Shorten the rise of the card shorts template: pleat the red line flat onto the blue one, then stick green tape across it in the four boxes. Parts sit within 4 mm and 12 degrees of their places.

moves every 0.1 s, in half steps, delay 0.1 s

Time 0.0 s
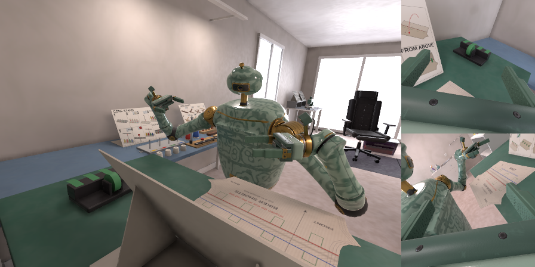C514 R471526498566507426430539441110e462582571 L540539386400508506506498600110e638591399

hold
R502494502e502492506 L502494502
R504484502e503474518 L502482502e506482500
R504468504e506454526 L504468502e510466503
R504456504500500502500e508440527 L504456502500500502500e512452503
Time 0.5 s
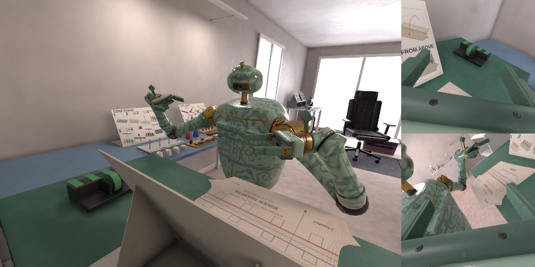C514 R472524499566507426430539441110e463579572 L540537386400508506506498600110e638589399

R504446502e507432522 L504446502e512442499
R502444500e507434516 L502444502e510440495
R500448500e507438514 L502448502e508442497
R500454500e509444513 L502454500e510446501
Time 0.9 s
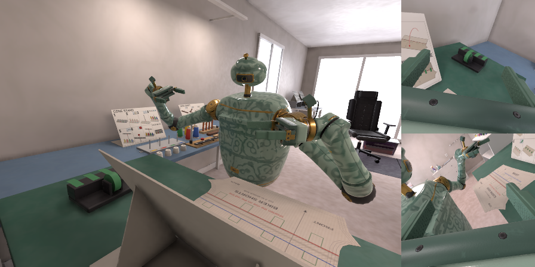C514 R472513499567507426429538440110e464566577 L541526386400507506506498600110e641578399

R502456500e509446513 L502456500e510448503
R500458500e509448511 L500458500e508450503
R500458500e509450509 L500458500e508450503
R500458500e509448509 L500456500e508448501
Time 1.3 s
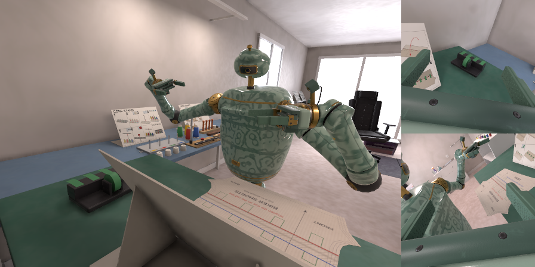C514 R472504499567507426429538440110e466554579 L541516386400507506506498600110e642567399

R500456500e509448509 L500458500e508448501
R500458500e509448509 L500460500e508450503
R498458500e509448509 L500460500e508448503
R498464500500500498500e509448511 L500462500500500498500e510450503
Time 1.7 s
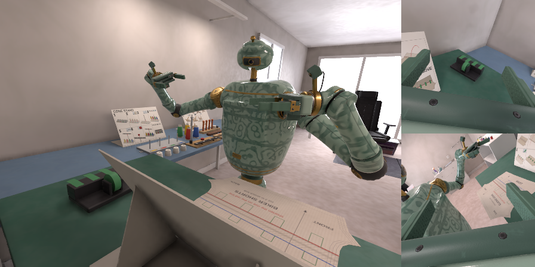C514 R472495499566507426429538440110e467543580 L540508386400507506506498600110e644556399

R498472500e511454513 L498472500e510456507
R498488498e507472511 Le508474505
L500498498
hold
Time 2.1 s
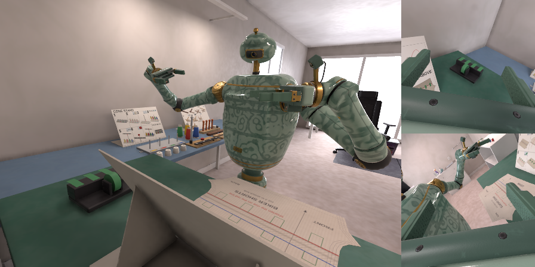C514 R472491499567507426430539440110e469534583 L540504386400508506506498600110e646547400

R500496500
hold
L502498502500500500489
L495530490499500490500
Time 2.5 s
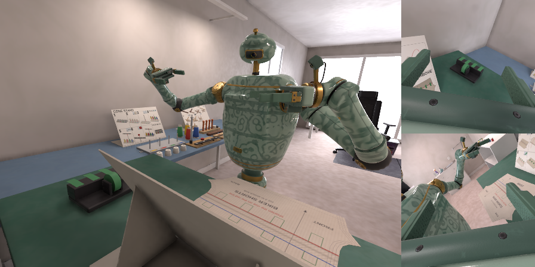C514 R472491499567507426430539440110e469534583 L540504386400508506506498600110e646547400

L488574473497502478488
L486602463496504470500
L487610461496504468489
L487610461496504466500
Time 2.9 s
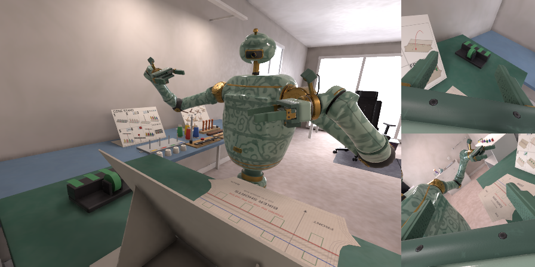C514 R471491498567507426430539441110e469534583 L538516381402521507507499600087e648545400

L487610461496504466489
L487608461494504466500
L487608461494504466488
L489608461494502466500e468482474
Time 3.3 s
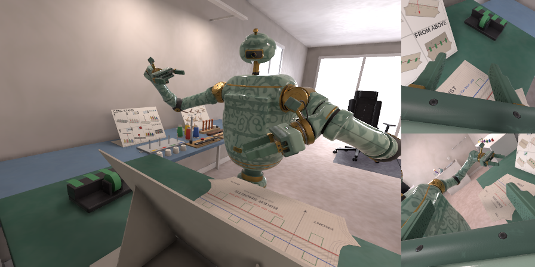C514 R472491498566507426430539441110e469534583 L535540373411544509510500599065e647538396

L489608461496502466489e455502477
L488606463496504468500
L488604465496504470500
L490602473496502476500
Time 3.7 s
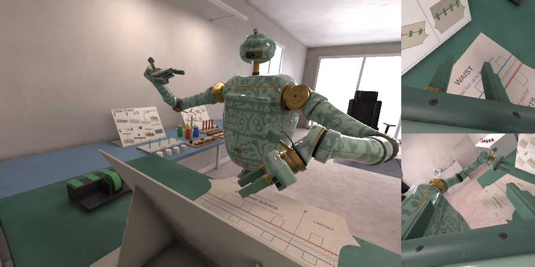C514 R472491498567507426430539441110e469534583 L533563365424564510513500599042e639537391

L493596480495500482500
L497568488497500490500
L498530496498500496497
hold
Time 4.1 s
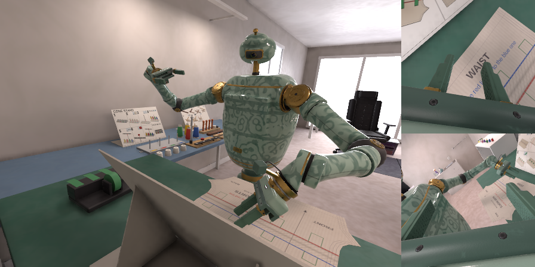C514 R471491498567507426430539441110e469534583 L531583360434574510515500599042e631543390

hold
hold
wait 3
L502496500
hold
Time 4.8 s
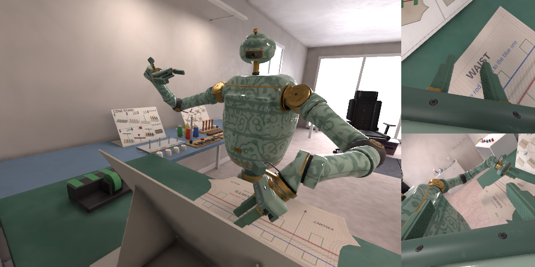C514 R472491498567506426430539440110e469534583 L531583360434574510515500599039e631543390

hold
hold
L504522502500498500500
L508546503
L508554503
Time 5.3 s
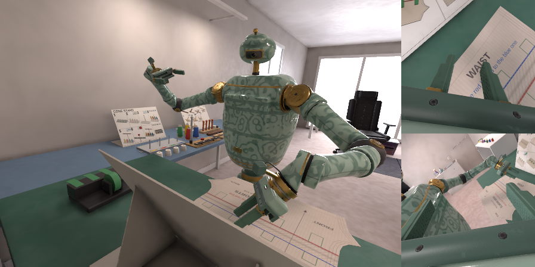C514 R471491499567506426430539440110e469534583 L532584360434574509514500599039e631543390

L506546502500498500500
L504540502
L500532502
L485518513
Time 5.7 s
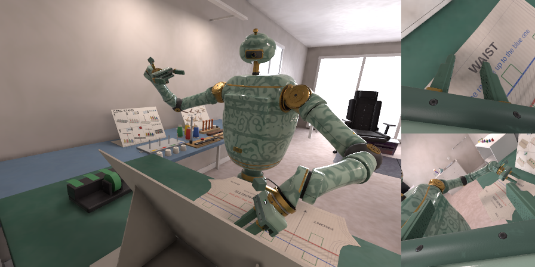C514 R471491498567507426430539440110e469534583 L533594361434574509513500599039e631547393

L468506526
L453504539
L445504545e465524508
L445504546e461526507
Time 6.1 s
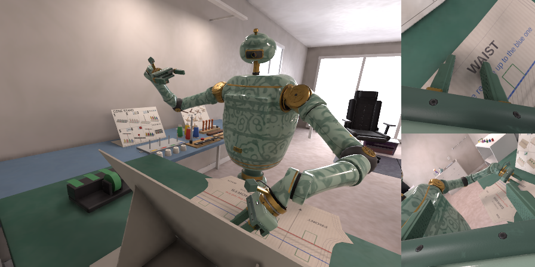C514 R472491499567507426430539440110e469534583 L528596365434574509513500599039e628550393

L443502546
L447502543
L451498537
L464482528500502500500
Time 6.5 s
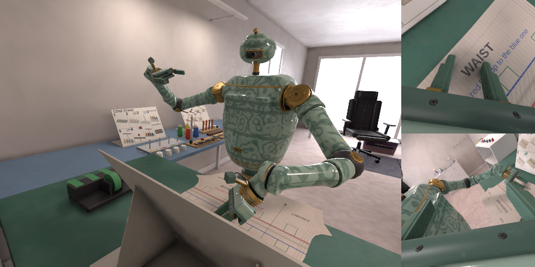C514 R472491499567507426430539440110e469534583 L518596373434574509513500599039e620554394

L473464518500504500500
L465456518500508500500
L448460527500512500500
L432468536500516502500
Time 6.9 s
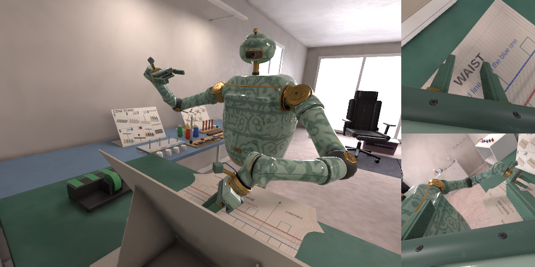C514 R472491498567507426430539440110e469534583 L509591379434575511516500599039e614553393

L423472541500516502500
L419476545500518500500
L417474545498518500500
L417474545500518500500
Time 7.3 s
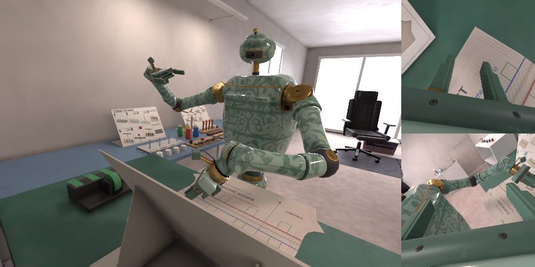C514 R472491498567507426430539440110e469534583 L493585387436574519527499596039e598552393

L417476545500518502500
L417476545500518502500
L423476541498518500500e412474530
L452484527498512500500
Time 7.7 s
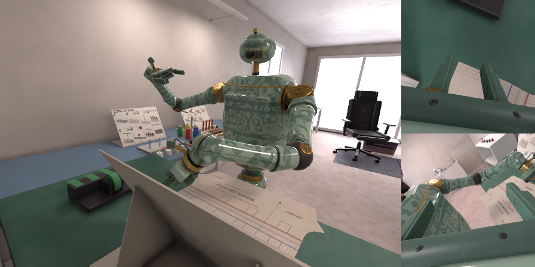C514 R472491498567507426430539440110e469534583 L476581396439574527540499592039e579547396

L483494511
hold
hold
hold
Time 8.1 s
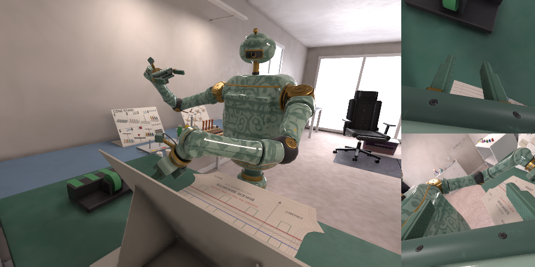C514 R472491498567507426430539440110e469534583 L469579400440574530545500589039e572545399

hold
B499503502
B496510508
L502498498 B492520516
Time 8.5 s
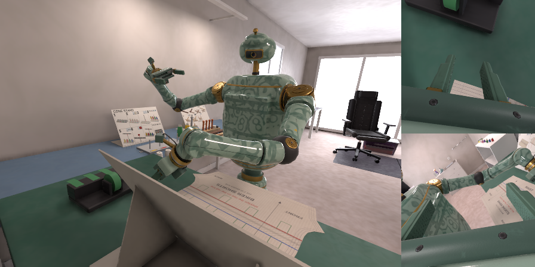C514 R471491498567506426430539440110e469534582 L470579399440574530545500589039e573545399

B488530525
B484539531
B481545536
B480547538
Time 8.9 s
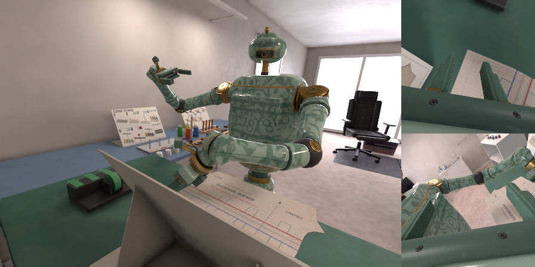C514 R484491484571506430434539436110e476534568 L488579386439575526539500592039e591545392

B480546538
B482543535
B485537529
B488529523
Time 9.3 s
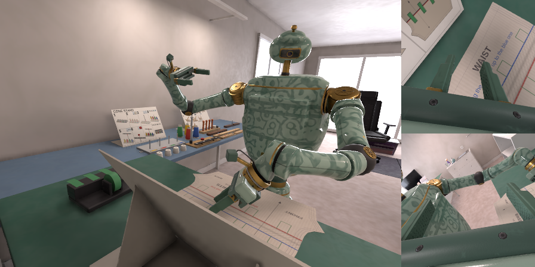C514 R506491463578507438441539429110e489534546 L521579366436574519529500596039e622545383

B493518514
hold
hold
hold
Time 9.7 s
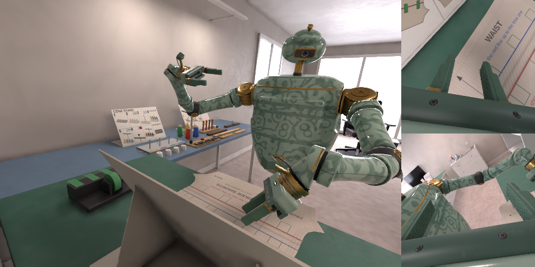C514 R517490455581507442444539427110e495534537 L536579358435574516524500597039e635545380

hold
hold
hold
hold
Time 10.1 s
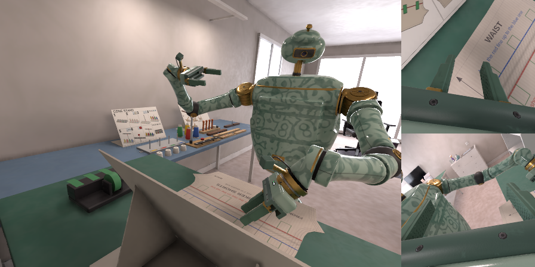C514 R516491455581507442444539427110e495534537 L535579358435574516524500597039e635545380

R507538509507508488494
R515578515514516477487
R519600519516520471500
R517600519516518471494
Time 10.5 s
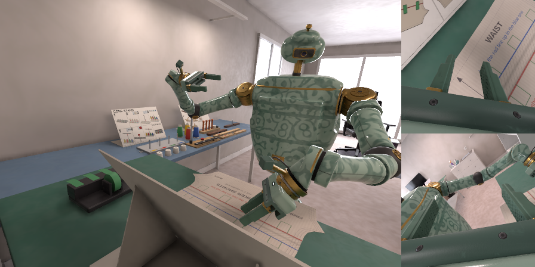C514 R517499457578503437444547432097e499539545 L535579358435574516525500597039e635545380

R517600517516518471500e568556569
R517600515518518471493e572554561
R517600517518520471500
R517600517518518471494
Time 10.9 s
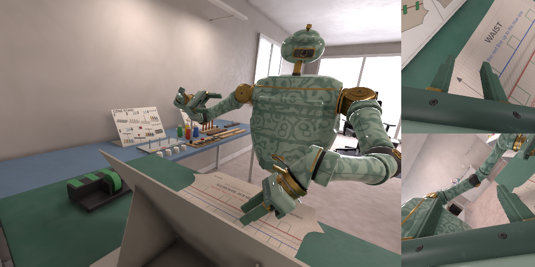C514 R520520460568495427447565446084e513551560 L535579358435574516525500597039e635545381

R517600517516518473500
R515600517516518473493
R517600517518518471500
R515600517518520471493
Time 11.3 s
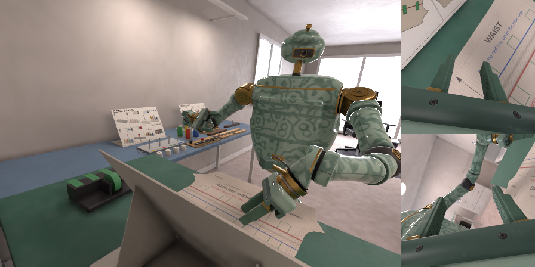C514 R523538464557491418454579460071e530558570 L535579358435574516525500597039e635545381

R515602517518520473500
R515602519518518473494
R515602519516518471500
R513602517516520471493
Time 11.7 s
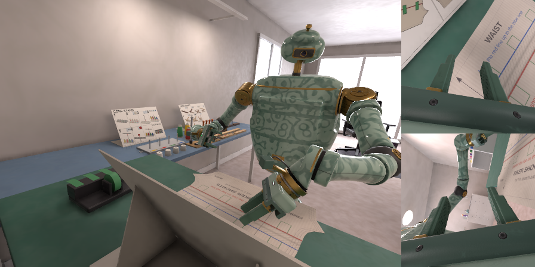C514 R527562468541492409470593478058e546562577 L535579359435574516525500597039e635545381

R515602517518520473500
R515604519518518473494
R513604519518518471500
R513596517516518473500
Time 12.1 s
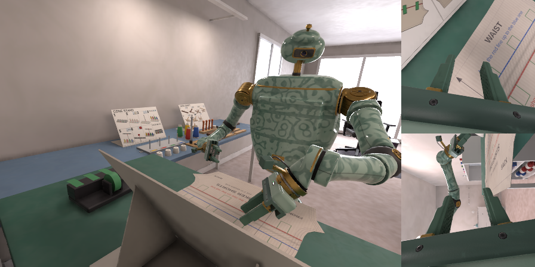C514 R530584472527495404487599492045e558564578 L535579359435574516525500597039e635545381

R509560511511512483500
R506524504
hold
hold
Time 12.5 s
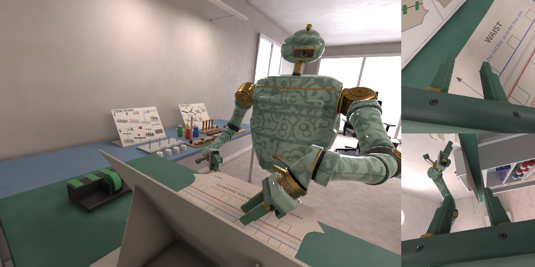C514 R532597474518499402500600500045e565565577 L535579359435574516525500597039e635545381

R504496470500500502495 L502530502
R510494439 L504558502
R513494429 L504572502
R512496437 L502562500
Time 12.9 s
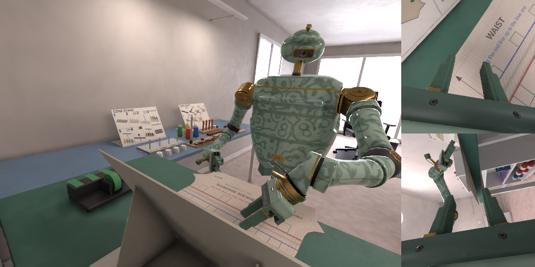C514 R533597468518500402500600500040e563568574 L535585359435574517525500597039e635547382

R510498445e496526466 L502554502502500498500
R509498452 L502544502
R506498470 L502526500
hold
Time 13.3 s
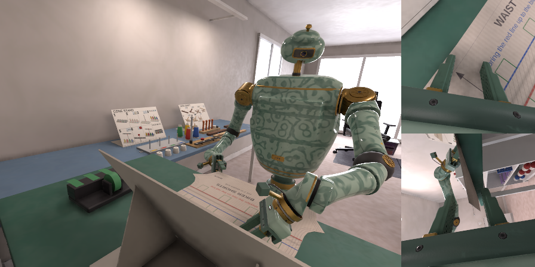C514 R535597456518500402500600500040e562573567 L536597359436575518525499597039e633551385

hold
R498500500500500500460
hold
R500500500
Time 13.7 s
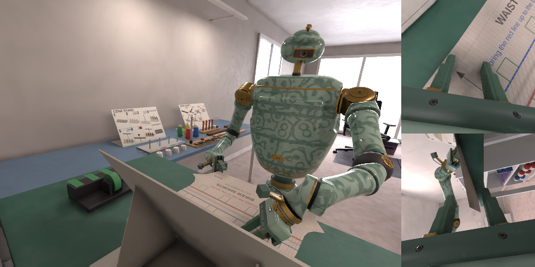C514 R535597455518500402500600500029e562574566 L536597359435574517525499597039e634551385

hold
hold
R500496500
R500492500
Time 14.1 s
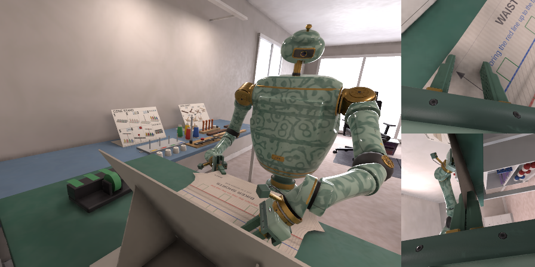C514 R535597454518500402500600500000e562574566 L536597359435574517525499597039e634551385

R498488500
R498486498
R496484496
R494482494
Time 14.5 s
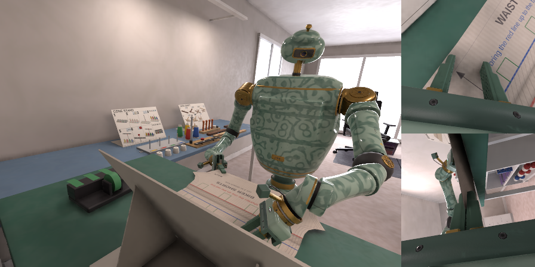C514 R535595454518500402500600500000e561573567 L536597359435574517525499597039e634551385

R491484489498500500500
R489486487
R487490485
R487494485
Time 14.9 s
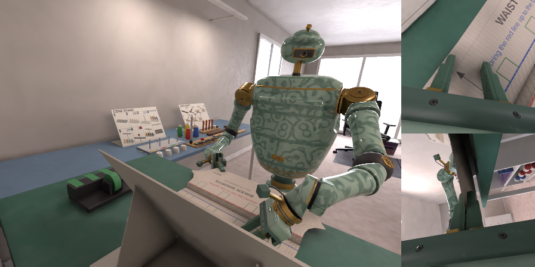C514 R533592452518501402500600501000e559573566 L536597359435574517525499597039e634551385

R487498485
R487504485
R489508485
R493510488
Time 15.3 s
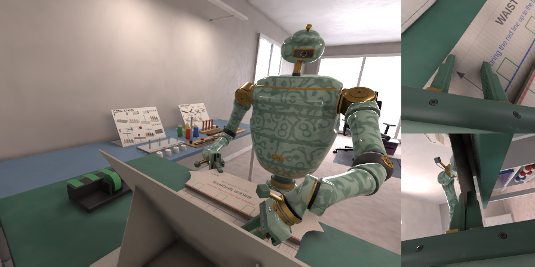C514 R530593449518501402500600501000e556574564 L536597359435574517525499597039e634551385

R495510490
R497512492
R498510496
R500508498
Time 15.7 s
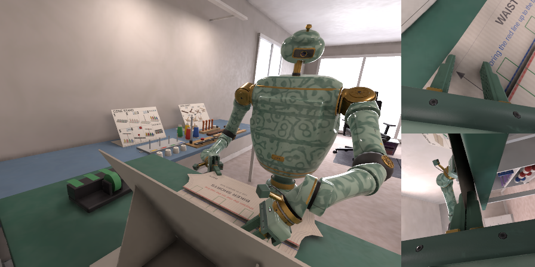C514 R529595447518500402500600500000e555576561 L536597359435574517525499597039e634551385

R500504498
R500502498
hold
hold
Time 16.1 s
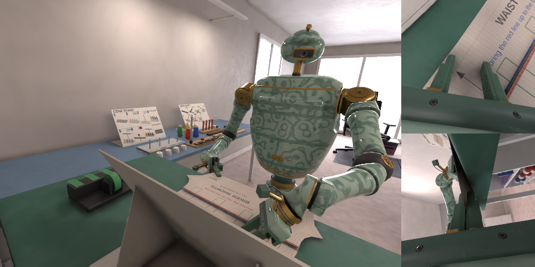C514 R529596447518500402500600500000e555576560 L536597359435574517525499597039e634551385

L502504502
L508494507
L515480515500500498486
L524476528
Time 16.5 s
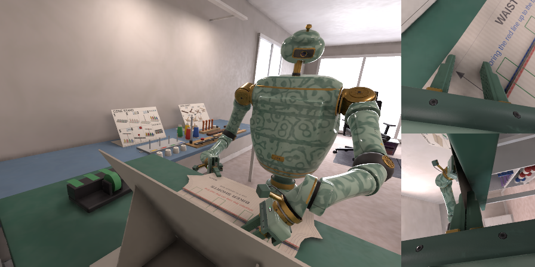C514 R529596447518500402500600500000e555576560 L536597360436575517525499597040e634551385

L531482540498500498472
L539490549
L541494553500502498489e552520503
L539502549500502496500e544518507
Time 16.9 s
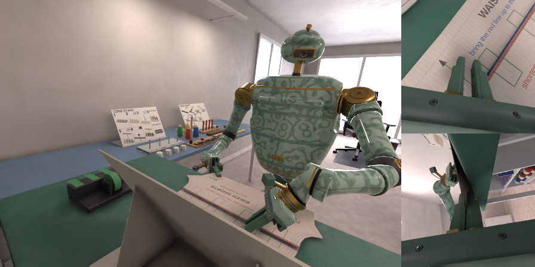C514 R529596447518500402500600500000e556576560 L541593365436576516524500597011e644554383

L533508540
L522516528
L513522515
L506520506
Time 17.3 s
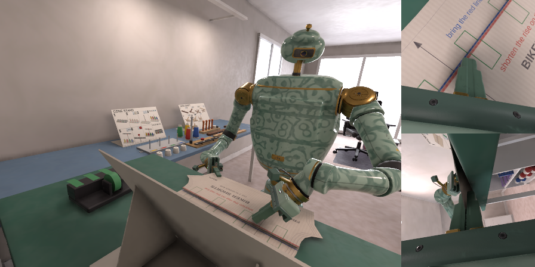C514 R529596447518500402500600500000e556576560 L549594375438577516525500597000e652557385

R500498500500500500530 L502518502
L502516502502502498500
R500500504 L502516502
R500498526
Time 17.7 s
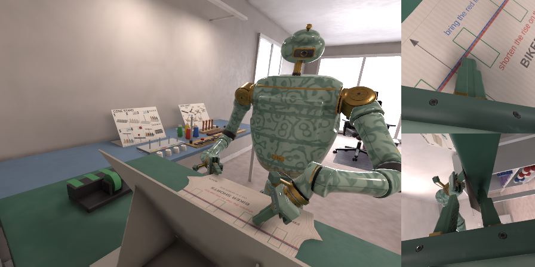C514 R529596447518501402500600501030e555576560 L549596376437576517525500597000e653558386

R501492550498500500503
R501474552
R499454540500500500508 L500516502
R494436528
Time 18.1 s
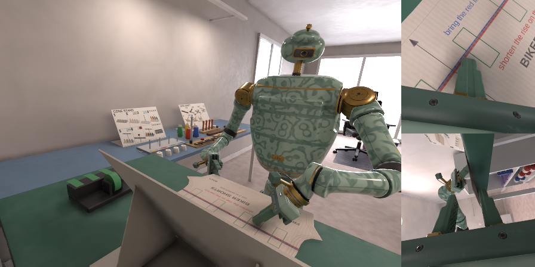C514 R529595454518500402500600500033e557573567 L549596376437576517526500597000e653558386

R485428521500500500503
R467428518502500500500 L502502502
R449432517502500502500 L500492500
R431442518504500504500 L493490491
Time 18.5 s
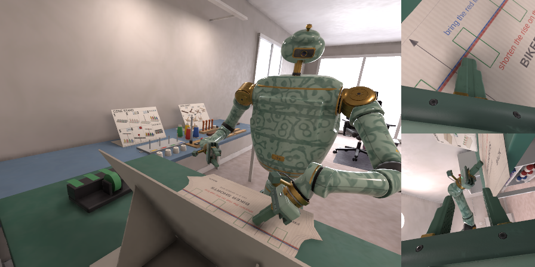C514 R526580460517501402500600501044e553566575 L550596376438576517526499597000e653558385

R416454523504500504500e451476507 L485494483
R404466528506502504500 L489508487
R398472529506502504500 L494518494
R394472529506502506500 L500516498
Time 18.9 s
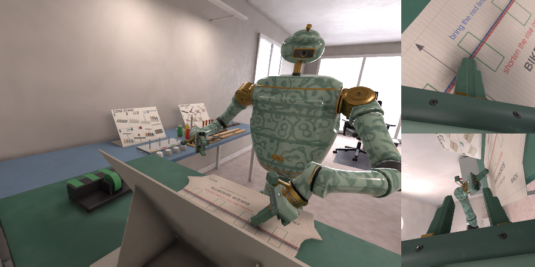C514 R509570465517505402497600505044e542560577 L547596374438577518526499597000e650557385

R392474529508502507500 L502516500
R392476527508502505500 L502518500
R394476527508502505500
R394476531509502509500
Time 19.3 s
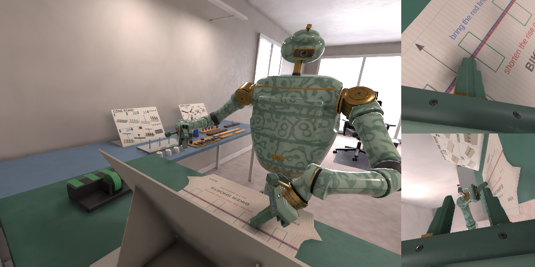C514 R487565472516511402493599510044e530553575 L547596373437576517526499597000e650557385

R394480533513504511500
R395486537521504515500
R397494541527504520500 L502514500
R397500547534506526500 L504498500
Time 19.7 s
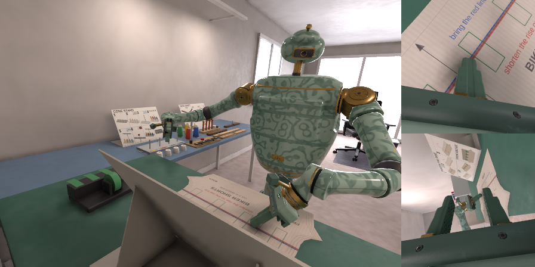C514 R465560479513521403486597519044e517543572 L547596373437576517526499597000e650557385

R396504553540508531500 L512480505500500498500
R398506559546508533500 L529466514500502502500
R400508564548508535500 L548460525500504504500
R397508567550510537500 L568464535502506506500
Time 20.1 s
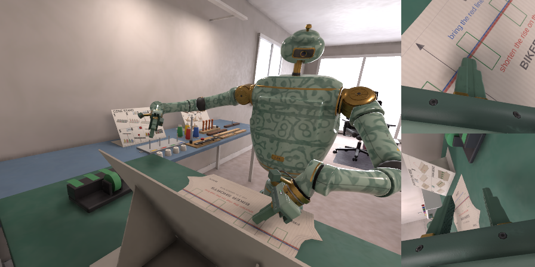C514 R443561490503548412469584545044e507527569 L550593375438576518526499596000e653556384

R404506564546510535500 L579468541504508506500e586502506
R437504540531506522500 L591472548503508508500
R477504515 L591474548503508508500
L560484532
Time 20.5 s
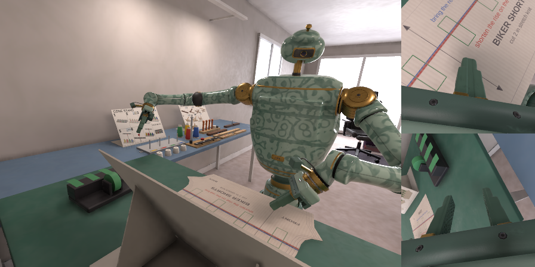C514 R426561502486569429457560567044e502521564 L563587381435573521530500595000e671556385

L523494514502504502500
R498502498
hold
hold
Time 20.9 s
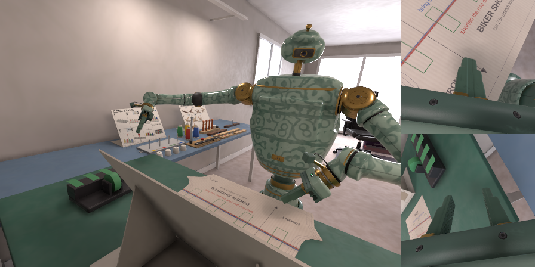C514 R425562503485571431456558569044e502522564 L573584386434571523533500594000e680555386

hold
hold
hold
R502500498 L502500500
hold
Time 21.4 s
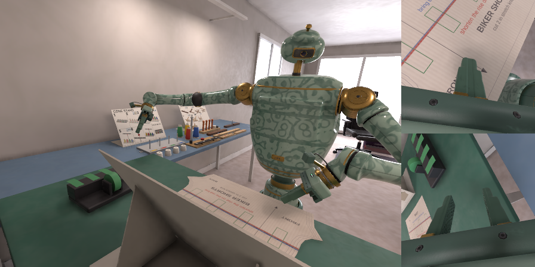C514 R425562503485571431456558569044e502522564 L573584386434571524533500594000e679555386

R502500500
hold
hold
B501499503
B505495510
